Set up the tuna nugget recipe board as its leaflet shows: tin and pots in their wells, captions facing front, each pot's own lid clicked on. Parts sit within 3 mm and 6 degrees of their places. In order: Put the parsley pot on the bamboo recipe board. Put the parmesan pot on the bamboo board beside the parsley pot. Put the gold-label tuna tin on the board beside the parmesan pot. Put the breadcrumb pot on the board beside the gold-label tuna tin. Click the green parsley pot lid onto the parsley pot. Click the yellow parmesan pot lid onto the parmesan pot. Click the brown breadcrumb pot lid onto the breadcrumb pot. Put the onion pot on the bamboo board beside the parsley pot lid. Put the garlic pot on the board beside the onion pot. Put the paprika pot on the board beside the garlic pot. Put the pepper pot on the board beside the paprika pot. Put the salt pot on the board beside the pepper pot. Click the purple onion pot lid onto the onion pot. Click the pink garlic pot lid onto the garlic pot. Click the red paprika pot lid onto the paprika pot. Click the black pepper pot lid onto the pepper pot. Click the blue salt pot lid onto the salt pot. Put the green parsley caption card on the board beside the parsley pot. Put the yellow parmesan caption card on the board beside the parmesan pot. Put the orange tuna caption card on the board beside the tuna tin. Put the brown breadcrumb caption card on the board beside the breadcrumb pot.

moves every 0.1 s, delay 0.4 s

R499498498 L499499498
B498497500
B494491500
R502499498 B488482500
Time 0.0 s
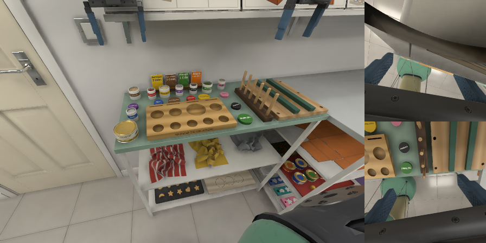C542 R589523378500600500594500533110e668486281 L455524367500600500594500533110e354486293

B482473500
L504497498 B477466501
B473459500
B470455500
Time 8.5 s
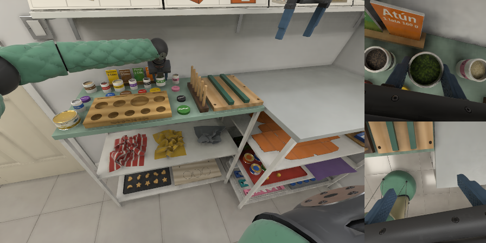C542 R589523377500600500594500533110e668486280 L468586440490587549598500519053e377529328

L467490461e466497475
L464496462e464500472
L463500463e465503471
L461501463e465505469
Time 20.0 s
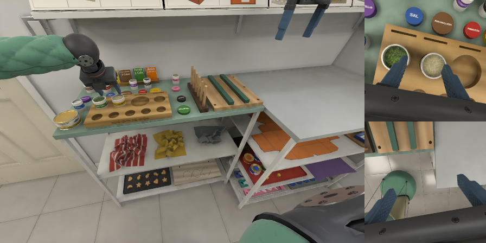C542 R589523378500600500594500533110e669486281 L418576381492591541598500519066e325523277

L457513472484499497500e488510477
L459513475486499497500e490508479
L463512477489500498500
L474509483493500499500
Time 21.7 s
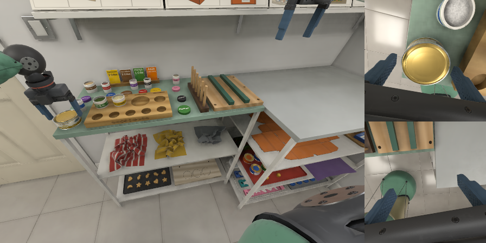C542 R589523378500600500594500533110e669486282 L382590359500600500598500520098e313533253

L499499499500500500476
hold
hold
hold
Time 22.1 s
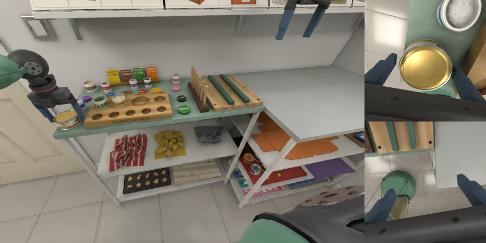C542 R589523378500600500594500533110e669486282 L382592359500600500598500520098e313534253

hold
hold
hold
hold
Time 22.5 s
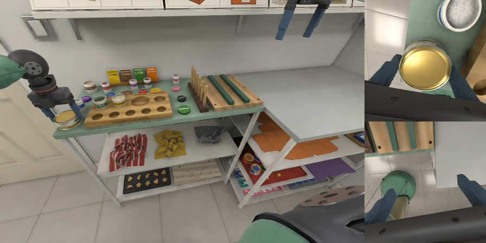C542 R589523378500600500594500533110e669486282 L382592359500600500598500520083e313534253

L500492499
L501484499e503492505
L506474501e505488509
L514465505e508486516
L525464510e513482526
L534468515
L539473517
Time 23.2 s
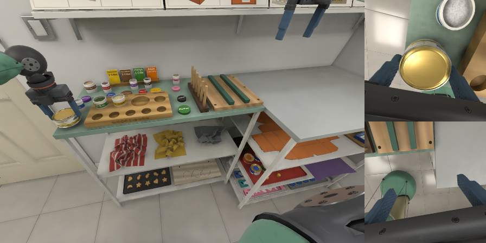C542 R589523378500600500594500533110e670487282 L383588359500600500598500520083e313533253

L542477519
L543482519500500500500e524487541
L545486520e527486542
L544491520e528490541
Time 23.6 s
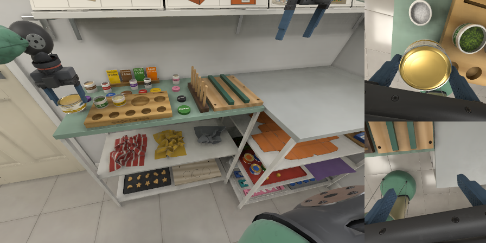C542 R589523378500600500594500533110e669486282 L397573365500600500598500520083e320523266

L545494520e529494541
L546499520e531496541
L545505519e531499539
L543511518e531504538
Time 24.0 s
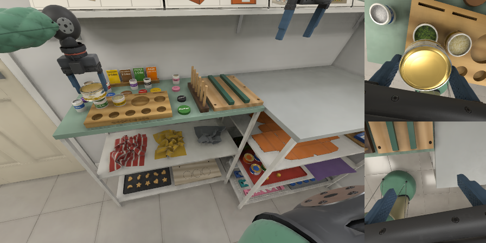C542 R589523378500600500594500533110e669486281 L417567374500600499598500520083e331517282

L542517517e531508537
L534523514e526512531
L524526510e520514524
L513523505e512514516
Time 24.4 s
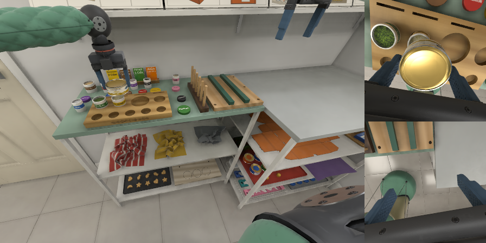C542 R589523378500600500594500533110e669486281 L437570383500600499598500520083e344516299

L505516501e506511509
L501507499
hold
hold
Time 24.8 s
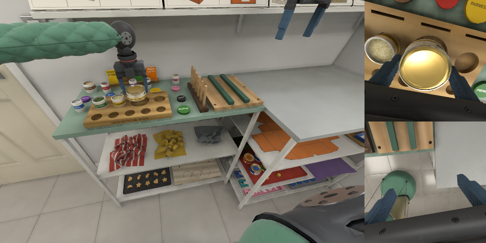C542 R589523378500600500594500533110e669486281 L449581388500600499598500520083e351520308

hold
L499502499
L499506499
L499509499
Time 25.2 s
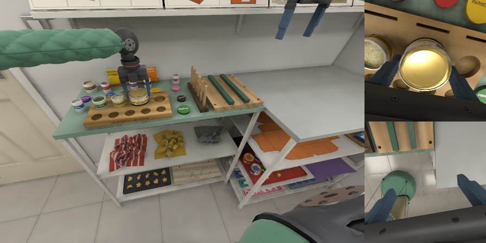C542 R589523378500600500594500533110e669486281 L450583389500600500598500520083e352521309

L499509499
L499507499
L500504499
L500501498
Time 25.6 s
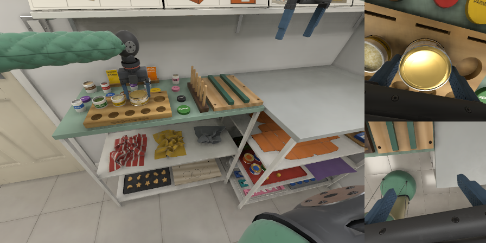C542 R589523378500600500594500533110e669486281 L449586389500600500598500520083e352523309

L500500498501500500510
L499500499500500500509
hold
hold
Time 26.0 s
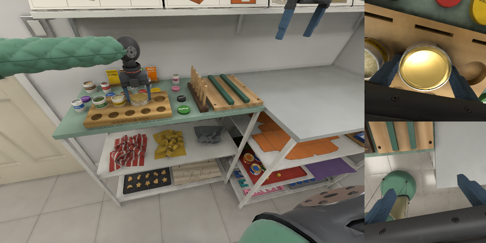C542 R589523378500600500594500533110e669486281 L450589389500600500598500520083e351524309

hold
hold
hold
hold
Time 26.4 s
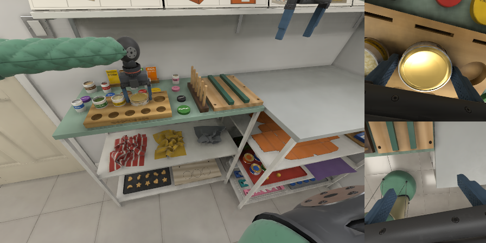C542 R589523378500600500594500533110e669486281 L449590389500600500598500520092e351525309

hold
L500491499
L499483499
L496475499502500500500e503488499
L491471501503500500500
L479476505504500501500
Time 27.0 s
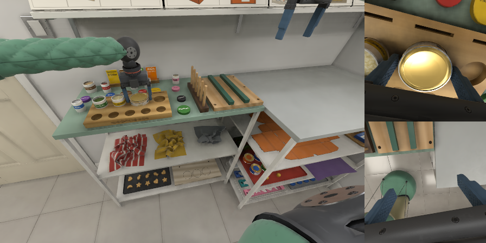C542 R589523378500600500594500533110e669486281 L449588389500600500598500520092e352524309

L466485510505500501494
L456493515507500501500
L451500518509500502488e482505483
L449503520510500502500e482505482
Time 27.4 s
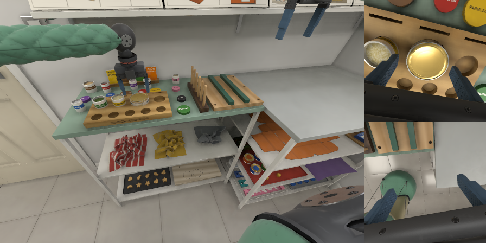C542 R589523378500600500594500533110e669486281 L447579390500600503598500520092e350519307

L450504521511500502488
L451505521511500503500
L450505523512500503500
L451504523512500502500e487512487
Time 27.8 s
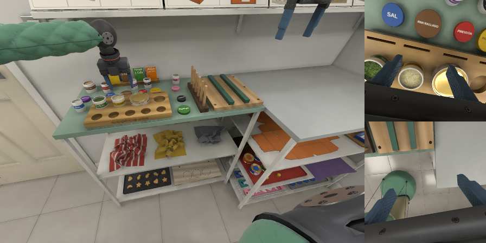C542 R589523378500600500594500533110e669486281 L427577397497599514598500519080e343520299

L451503524511500502500e488511487
L451502525511500502500e491511491
L453501525510500502500
L455499524508500502500
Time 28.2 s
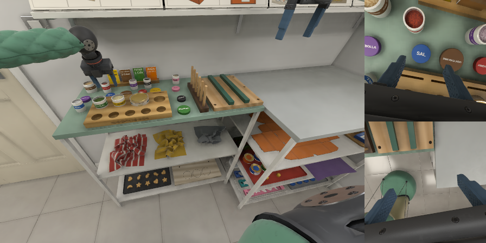C542 R589523378500600500594500533110e669486281 L403580409494594532598500519068e333525288

L460498522507500502500
L470498516505499501500
L481499510503499501500e502504504
L491498504e503501505
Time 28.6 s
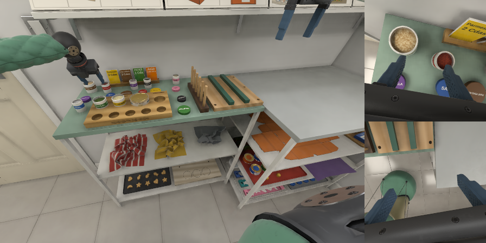C542 R589523378500600500594500533110e669486281 L385581419492589544598500519068e329528284

L498498500501500500500e503501505
hold
hold
L500505499
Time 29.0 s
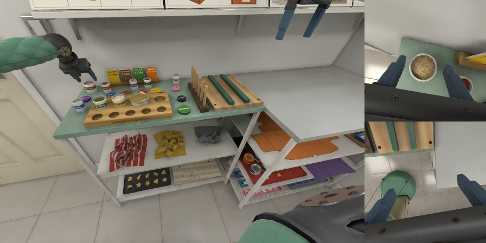C542 R589523378500600500594500533110e670487281 L373582426490587549598500520068e328530283

L500511500
L500515500
L500516499
L500514498
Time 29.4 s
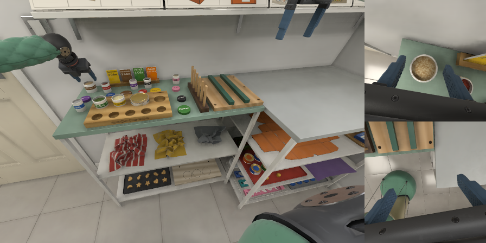C542 R589523378500600500594500533110e669486281 L373582426490586549598500520068e328530283

L499509498
L499503498
hold
hold
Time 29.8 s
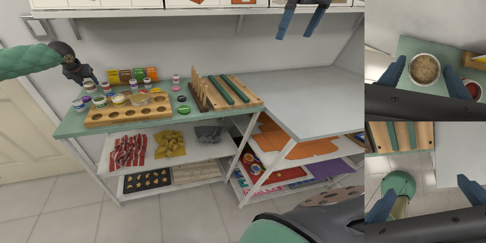C542 R589523378500600500594500533110e669486281 L374590426490586549598500520068e327534283

L500499499500500500476
hold
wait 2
L500498499
hold
